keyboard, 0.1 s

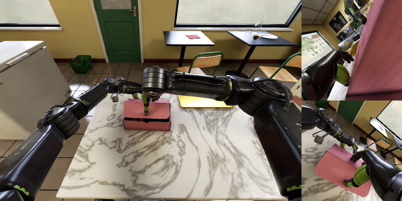R -17 383 371, -9 100 -2, 5 3 100, 72, tips 15 3 125, 24 90 125, 6 90 125, -10 41 66, -21 39 60. L -27 491 526, 50 86 9, -85 50 -16, 57, tips 15 -11 124, 24 -82 126, 6 -83 125, -10 -40 66, -22 -39 60. Base. Camera 547, 0 69 72, 100 0 0

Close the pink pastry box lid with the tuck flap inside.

R> f4 i4 x11 thumb 0 11 0 index 0 -12 0
